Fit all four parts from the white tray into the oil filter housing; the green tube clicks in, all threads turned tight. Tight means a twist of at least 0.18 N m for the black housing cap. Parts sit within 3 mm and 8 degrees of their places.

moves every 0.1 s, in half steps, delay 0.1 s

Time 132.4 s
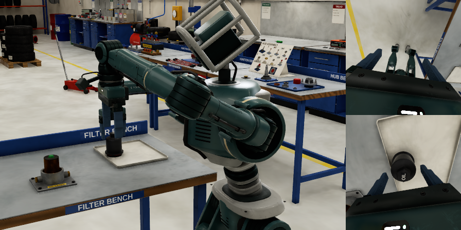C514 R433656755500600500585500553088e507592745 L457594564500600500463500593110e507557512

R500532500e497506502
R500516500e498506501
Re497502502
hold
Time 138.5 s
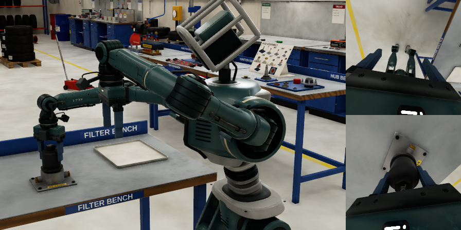C514 R384652677500600499590500457068e450595713 L457594564500600500463500593110e507557512

R499506498503610501500
R499506498503610501500
R499506498503610501500e496494497
R499506498504610500500
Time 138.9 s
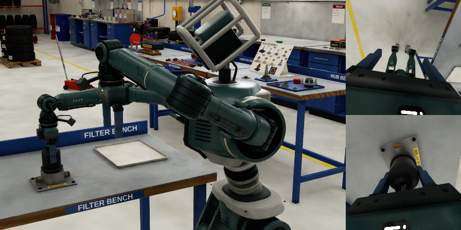C514 R384652677500600499542499409068e450596713 L457593564500600500463500593110e507557512

R499506498504610500500
R499506498504610500500
R499506498504610500500
R499506498504610500500
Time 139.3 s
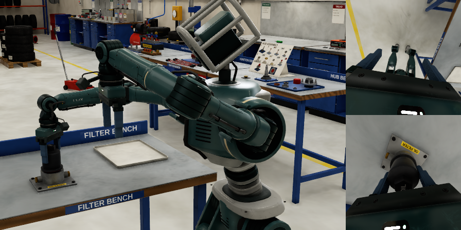C514 R384652677500600498455498411068e450595713 L457593564500600500463500593110e507557512

R499506498504610500500
R499506498504610500500
R499506498504610500500
R499506498503610498500
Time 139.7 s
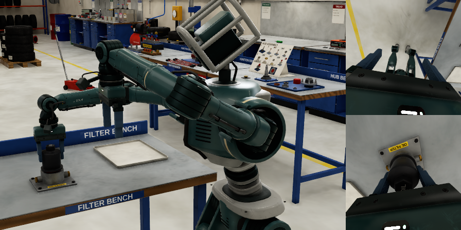C514 R384652677499600499405499469068e450596713 L457593564500600500463500593110e507557512

R499506498503610498500e493494492
R499506498503610498500
R497506499502604499500
R499506498502566499500
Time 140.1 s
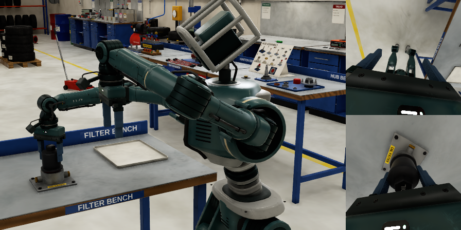C514 R384652677499600499411499546068e450595713 L457593564500600500463500593110e507557512

R499504498502526499500
hold
hold
R500500500500500500500
hold
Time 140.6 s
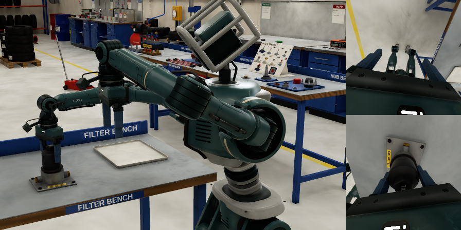C514 R384652677499600500422500563068e450595712 L457594564500600500463500593110e507557512

hold
hold
R499500498500500500511
hold
hold
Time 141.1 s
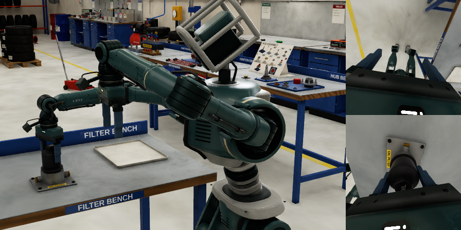C514 R384652677499600500422500563071e450595713 L457594564500600500463500593110e507557512

hold
R501500502500498500500
R500502500501466497500
R500504500501426497500
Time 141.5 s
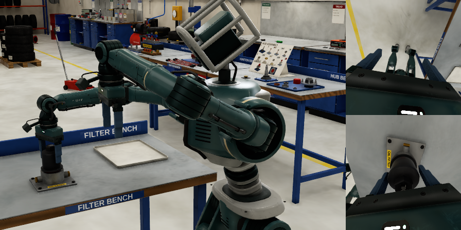C514 R384652677499600500422500562079e450595713 L457594564500600500463500593110e507557512

R499504498499402498500
R500502500500396500500
R500500500500396500500
R500498500499394498500
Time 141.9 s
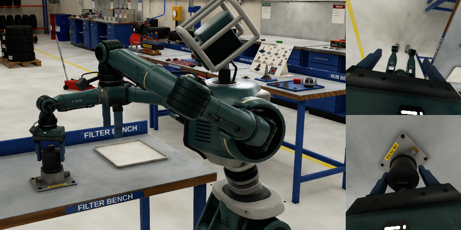C514 R383653676500600500400500504079e450596712 L457594564500600500463500593110e507557512

R500500500499394498500
R500500500499394498500
R501500502499396498500
R500500500499396498500
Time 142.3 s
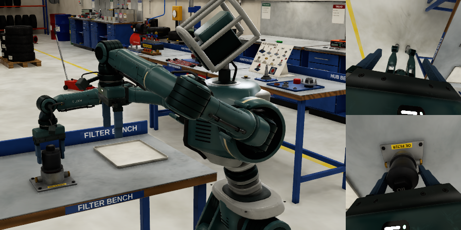C514 R383653676500600500425500433079e450596712 L457594564500600500463500593110e507557512

R500500500500396500500e501494502
R500500500500396500500
R500498500499396498500
R500500500499396498500
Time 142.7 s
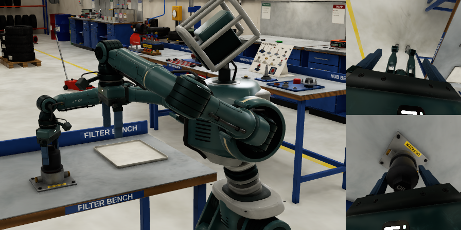C514 R384653676500600500492500400079e450595712 L457594564500600500463500593110e507557512

R500500500499396498500
R501500502499396498500
R500498500499396498500
R500500500499394498500
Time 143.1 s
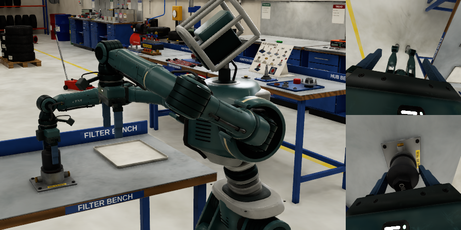C514 R384652677500600500563500422079e450596712 L457594564500600500463500593110e507557512

R500500500499394498500
R500500500499396498500
R500498500499396498500e501490502
R500498500499396498500
